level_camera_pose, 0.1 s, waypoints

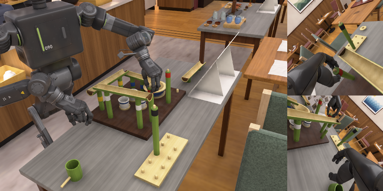R -295 620 793, 0 100 0, 100 0 5, 37, tips 15 21 125, 24 72 126, 6 73 125, -10 41 66, -22 39 59. L -5 596 981, 0 100 -1, -64 0 77, 18, tips 15 -29 124, 24 -63 125, 6 -61 125, -10 -43 56, -22 -42 51. Base. Camera 801, -3 54 84, 100 6 0
R426655448500600500600500505037t500500500i500500500m500500500r500500500l500500500 L499649495500600499436500577018t500500500i500500500m500500500r500500500l500500500 B500500500

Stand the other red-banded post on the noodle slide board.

R426655448500600500600500504037r500500499 L499649495500600500436500577021t500502500i500498500m500498500
